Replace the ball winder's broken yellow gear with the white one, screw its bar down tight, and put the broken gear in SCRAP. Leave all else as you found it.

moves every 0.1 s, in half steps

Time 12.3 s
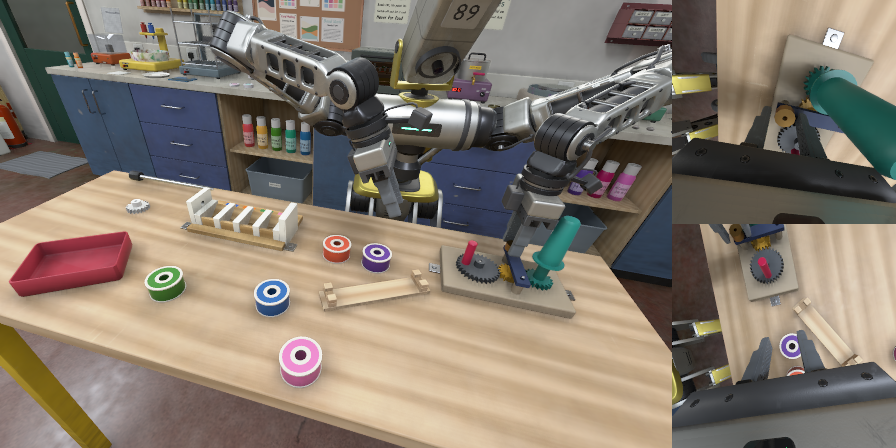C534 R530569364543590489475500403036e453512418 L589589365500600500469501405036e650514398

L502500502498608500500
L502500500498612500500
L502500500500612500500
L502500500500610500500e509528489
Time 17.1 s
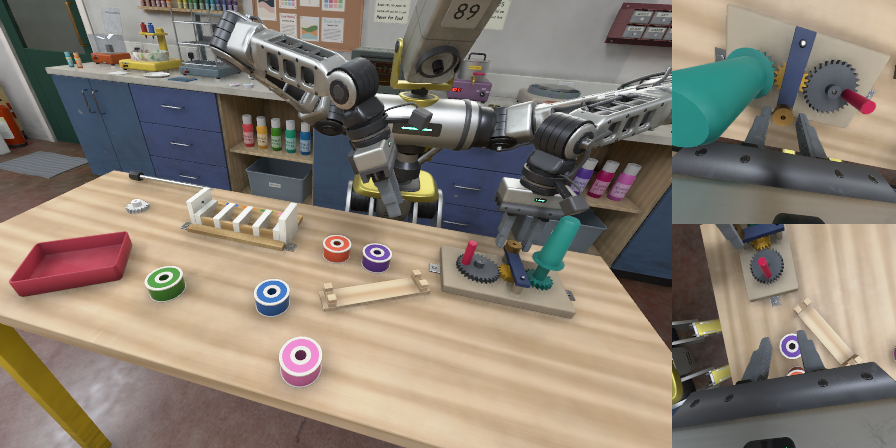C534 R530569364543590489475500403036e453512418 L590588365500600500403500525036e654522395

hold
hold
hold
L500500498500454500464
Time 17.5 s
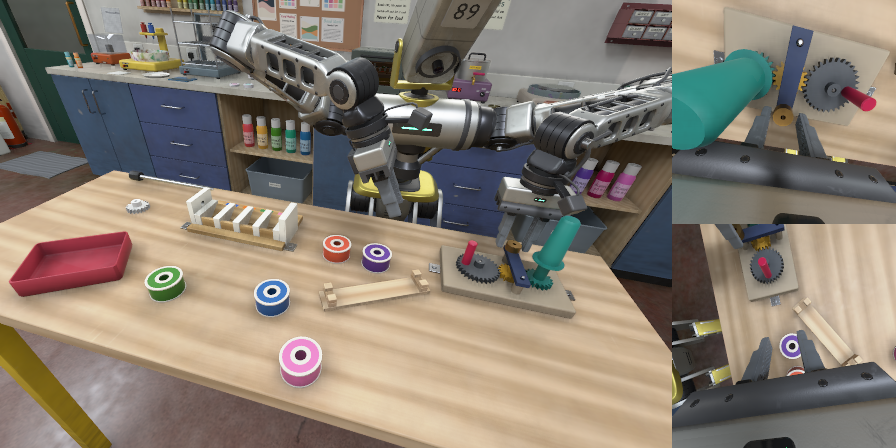C534 R530569364543590489475500403036e453512418 L590588365500600500403500523036e654522395

L500500498500408500500
L498500500500390500500e493484505
L496500499500388500500
L498500500500388500500
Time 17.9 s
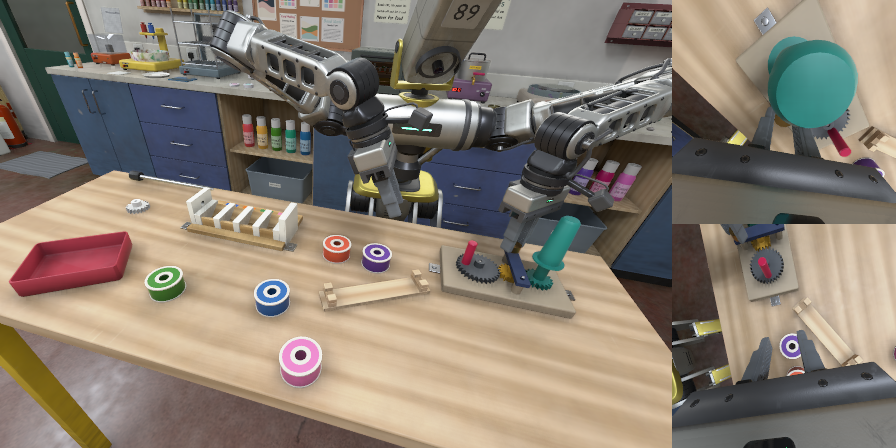C534 R530569364543590489475500403036e453512418 L590588365500600500417500444026e653519397

L498500500500390500500
L498502500500390500500e491482505
L498502500500396500500
L498502500500434500500
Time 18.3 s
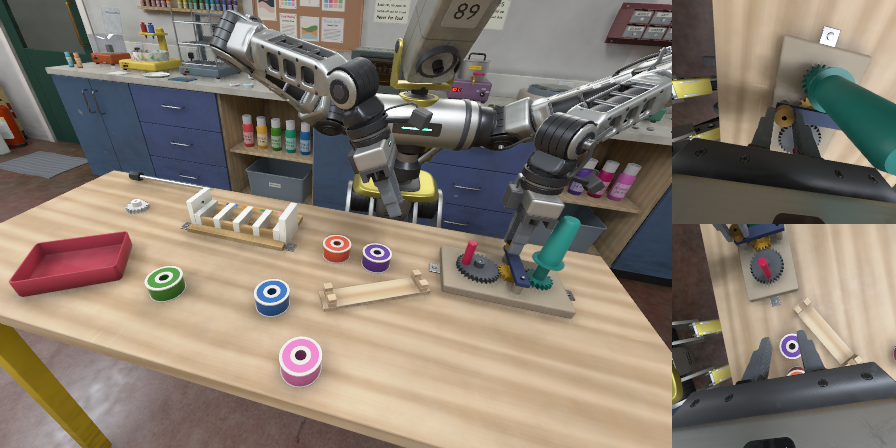C534 R530569364543590489475500403036e453512418 L589588364500600500479500402026e650514398

L500502500500484500510
L500502502500542500500
L500502502500588500500
L502500500500608500500
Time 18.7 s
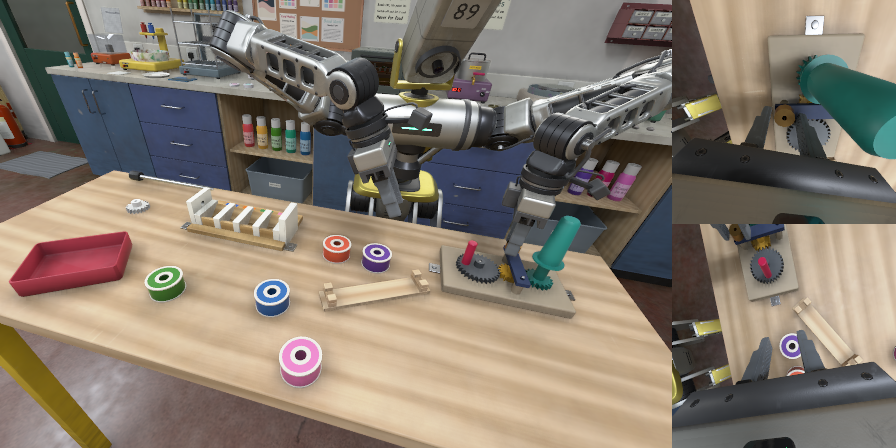C534 R530569364543590489475500403036e453512418 L589589365500600500443500418036e651515397

L502500500500612500500
L502500500500612500500
L500500500500612500500e511526491
L502500500500612500500
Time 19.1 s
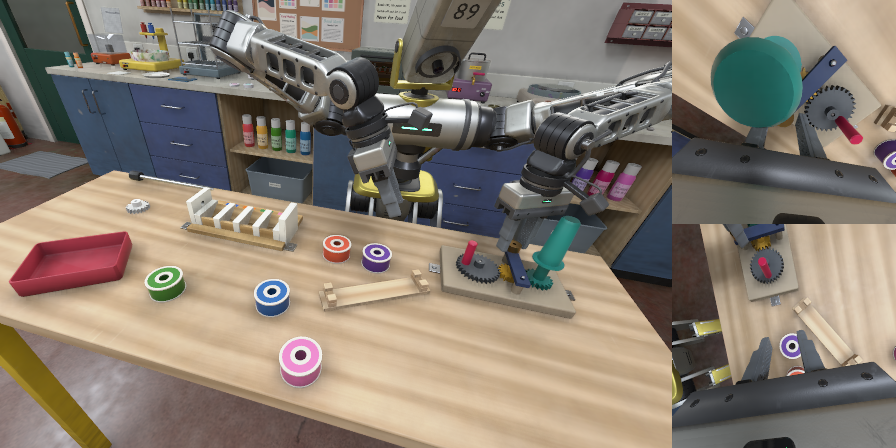C534 R530569364543590489475500403036e453512418 L589589365500600500401500488036e653520396

L502500500500604500500
L500500500500564500500
L500500500500514500465
L500500500500456500500
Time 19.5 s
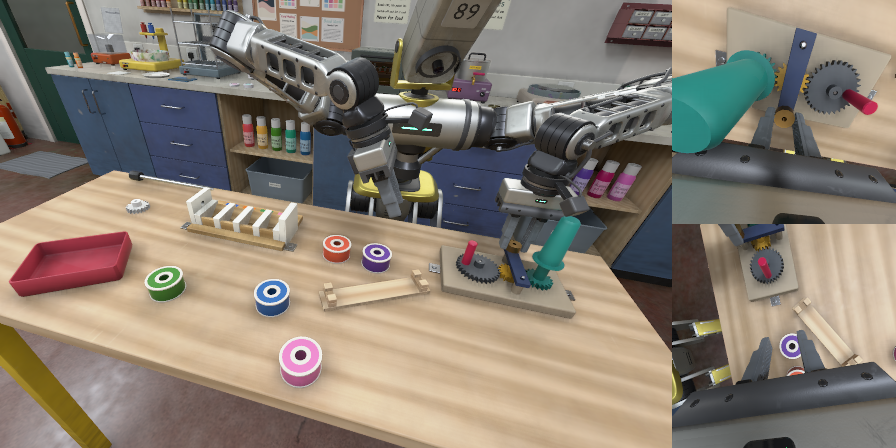C534 R530569364543590489475500403036e453512418 L590589365500600500402500520026e654522395

L496498501500412502500
L496498501500392502500e493486505
L496498499500390500500
L496498499500390500500
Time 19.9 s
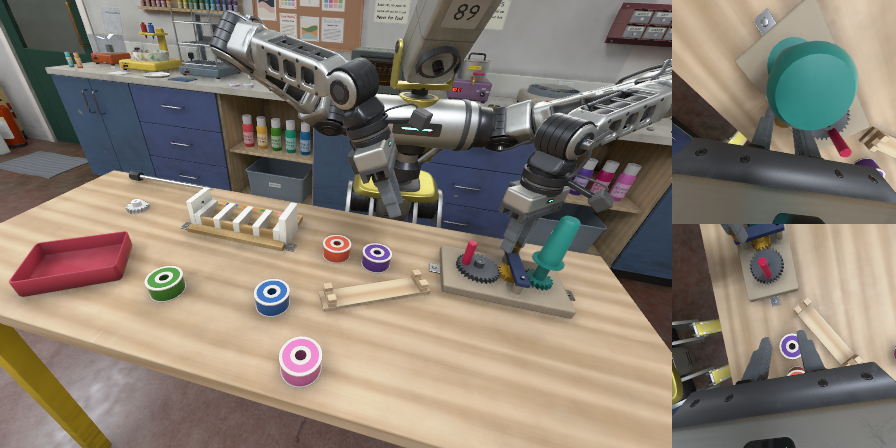C534 R530569364543590489475500403036e453512418 L590589365500600500417500445026e653519396

L498498500500388500500
L498498500500388500500
L498498500500396500500e491484505
L498498500500434500500
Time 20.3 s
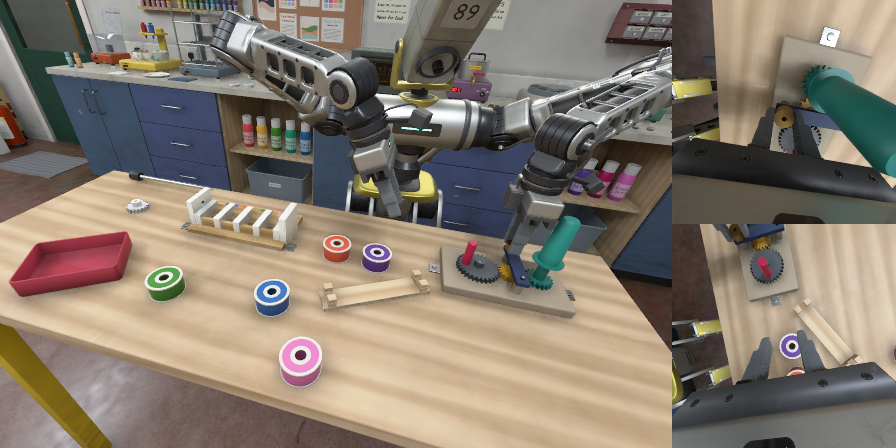C534 R530569364543590489475500403036e453512418 L589589364500600500479500402026e650514398

L498498502500484500510
L498498502500544500500
L500498502500590500500
L502502500500608500500
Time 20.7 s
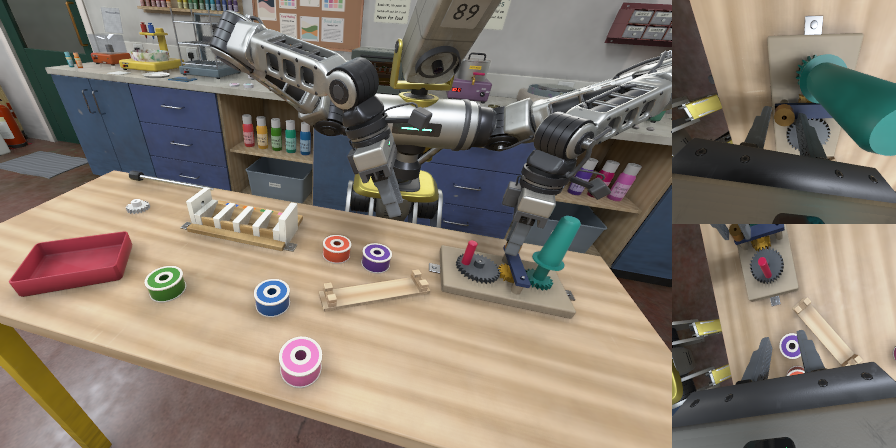C534 R530569364543590489475500403036e453512418 L589588365500600500443500418036e651516397

L502502502500610500500
L502500502500612500500
L502500500500612500500
L502500500500610500500e511524493
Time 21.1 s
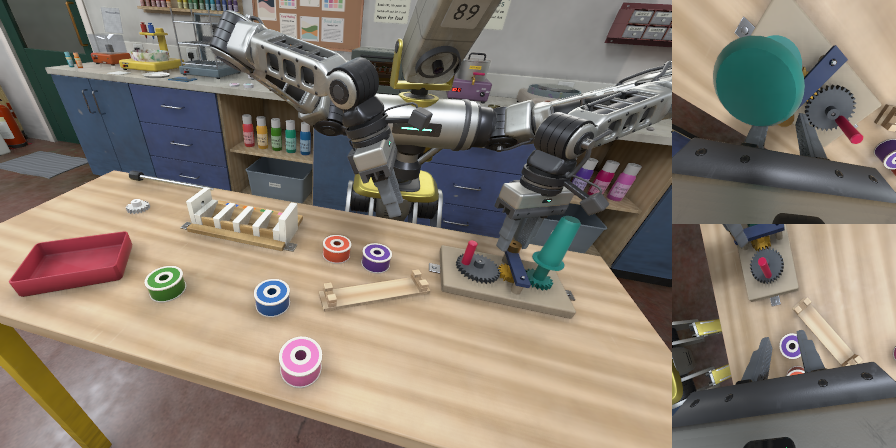C534 R530569364543590489475500403036e453512418 L590588365500600500401500488036e653520396

L500500500500604500500
L500500500500566500500
L500500498500516500464
L500500500500456500500
